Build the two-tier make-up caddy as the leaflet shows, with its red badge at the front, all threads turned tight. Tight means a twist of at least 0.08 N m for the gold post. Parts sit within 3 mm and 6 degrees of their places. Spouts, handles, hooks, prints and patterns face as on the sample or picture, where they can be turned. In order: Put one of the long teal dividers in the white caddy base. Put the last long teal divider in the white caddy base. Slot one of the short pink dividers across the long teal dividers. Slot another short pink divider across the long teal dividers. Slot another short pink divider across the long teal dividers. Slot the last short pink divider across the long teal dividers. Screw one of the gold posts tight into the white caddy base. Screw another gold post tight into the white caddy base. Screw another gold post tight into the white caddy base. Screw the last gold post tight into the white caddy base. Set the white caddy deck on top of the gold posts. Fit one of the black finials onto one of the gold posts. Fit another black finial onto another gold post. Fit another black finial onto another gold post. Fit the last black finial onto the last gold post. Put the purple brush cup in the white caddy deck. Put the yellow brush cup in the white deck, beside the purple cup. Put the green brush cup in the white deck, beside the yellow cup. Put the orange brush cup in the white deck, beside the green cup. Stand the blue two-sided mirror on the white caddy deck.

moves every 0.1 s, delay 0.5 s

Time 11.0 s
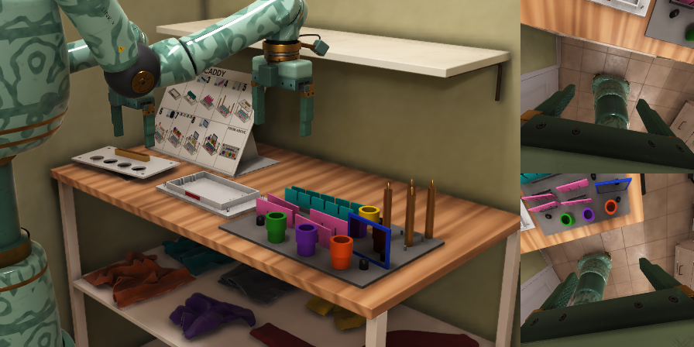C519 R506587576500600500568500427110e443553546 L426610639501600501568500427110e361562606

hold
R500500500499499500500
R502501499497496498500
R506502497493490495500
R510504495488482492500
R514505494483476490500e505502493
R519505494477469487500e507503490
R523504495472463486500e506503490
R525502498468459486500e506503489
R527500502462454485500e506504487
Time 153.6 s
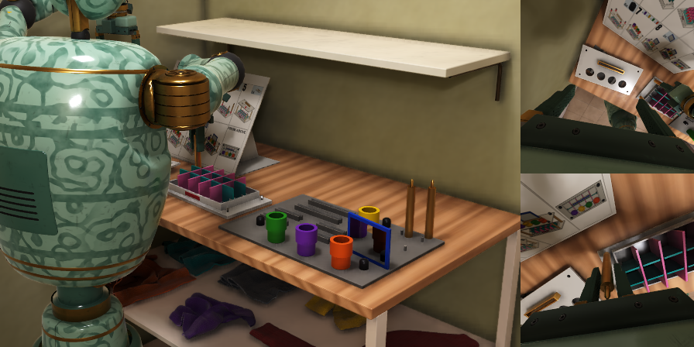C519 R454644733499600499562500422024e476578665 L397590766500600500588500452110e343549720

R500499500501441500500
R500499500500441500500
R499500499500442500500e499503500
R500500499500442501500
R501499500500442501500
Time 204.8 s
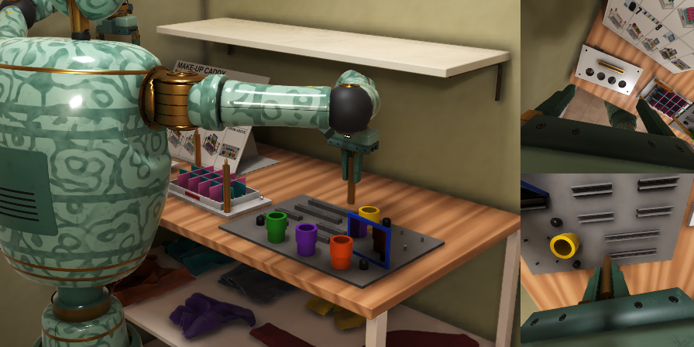C519 R548640652501600508420496560017e536578576 L397590766500600500588500452110e343549720

R472500516499482500500
R473500516499482500500
R473500516499482500500
R473500515500482500500
R473501515500482500500
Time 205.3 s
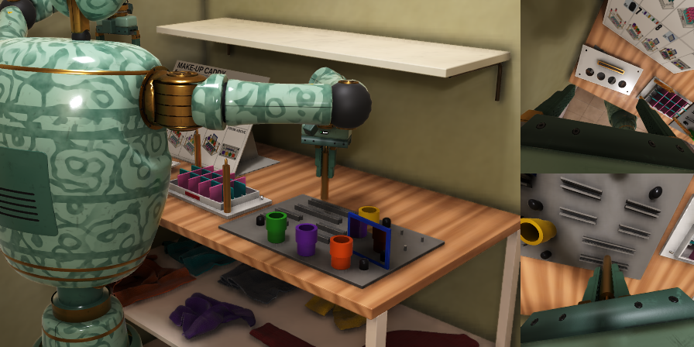C519 R533640662499600505404498529017e537579586 L397590766500600500588500452110e343550720

R473501515500482500500
R473501516500482500500
R473502516499482500500
R473503516499483499500
R475503515500484499500e491501525
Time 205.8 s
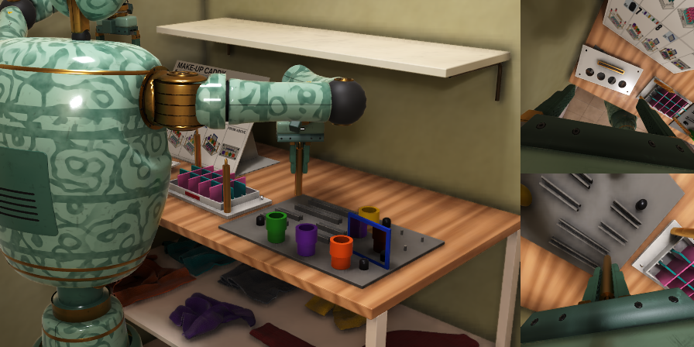C519 R518641671498600503400498494017e536580598 L397590766500600500588500452110e343550720

R479503513500485499500
R483503510500489499500
R488503506500493500500
R495501502500496500500
R499499500
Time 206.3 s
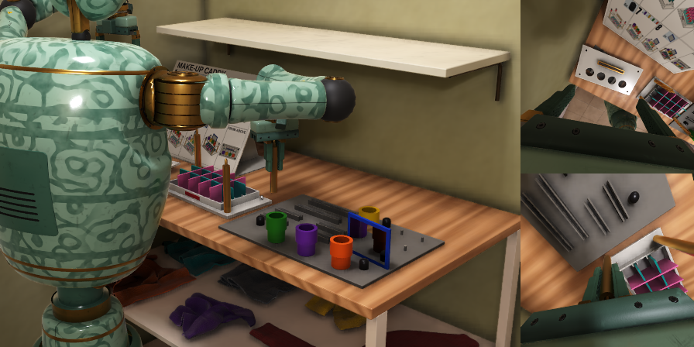C519 R504642680499600501408499461017e533582613 L397590766500600500588500452110e343550720

hold
hold
hold
R500501500
R500503499
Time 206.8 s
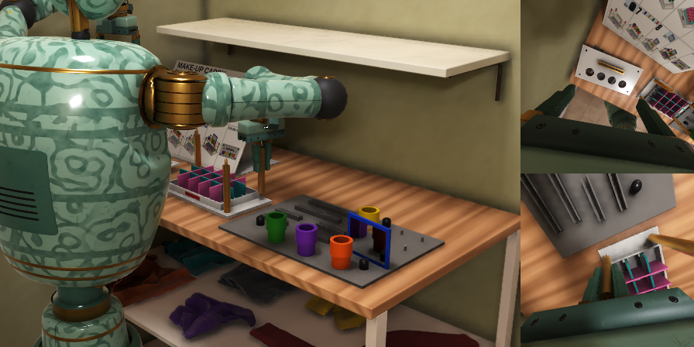C519 R497644685500600500415500447017e530583620 L397590766500600500588500452110e343549720

R500504499
R500504499
R500504500
R500504500
R499504499
R499505499
R500498500
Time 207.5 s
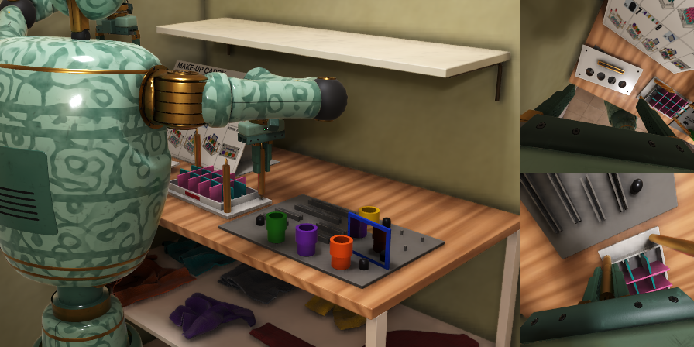C519 R497645684500600500415500447017e530584620 L397590766500600500588500452110e343549720

hold
hold
hold
hold
hold
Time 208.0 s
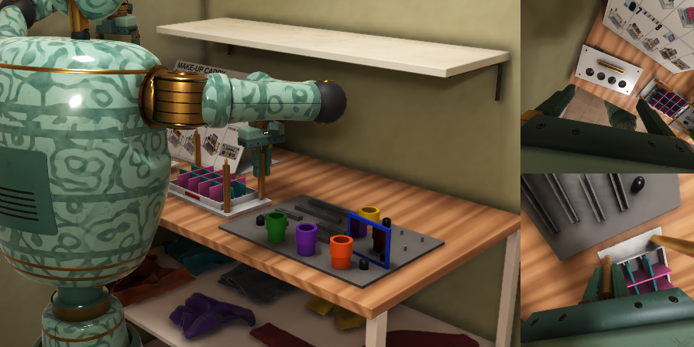C519 R497648684500600500415500447017e529585620 L397590766500600500588500452110e343549720

R500497499
R500495499
R499496500
R499498500
hold
hold
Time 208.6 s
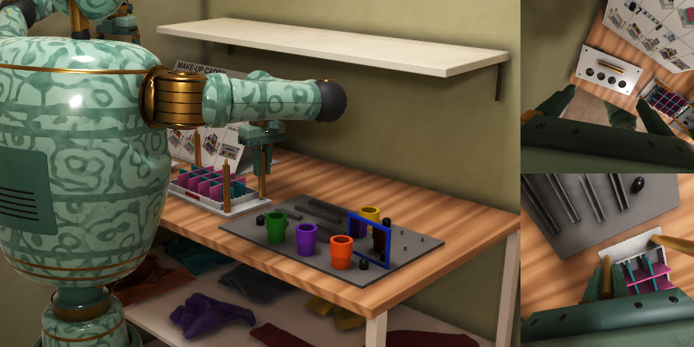C519 R497647685500600500415500447017e530585620 L397590766500600500588500452110e343549720

R500500499
R500502500
R499504501
R499505500
R499505499501500500500
R500506500
R500503500
